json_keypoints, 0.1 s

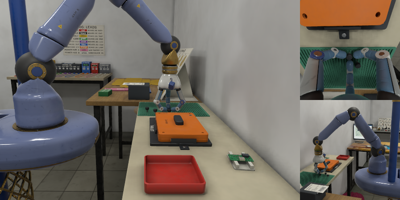R 485 165 817, 1 -1 -100, -86 51 -1, 20, tips 0 -18 132, 16 9 132, -16 9 132. Base. Camera 398 -673 1047, 1 98 -22, 100 -1 1
{"arm": {"points": [483.6, 165.8, 937.0, 501.9, 154.7, 817.2, 467.2, 175.3, 816.9], "thumb": [0.0, -18.4, 132.0], "index": [15.6, 8.8, 132.1], "middle": [-15.8, 8.8, 132.1]}, "base": [0.0, 0.0, 0.000]}

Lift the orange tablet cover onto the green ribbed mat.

{"arm": {"points": [485.5, 155.8, 963.7, 502.4, 141.9, 843.9, 470.1, 167.9, 843.5], "thumb": [0.0, -20.0, 132.5], "index": [17.1, 9.9, 132.6], "middle": [-17.3, 9.9, 132.6]}}
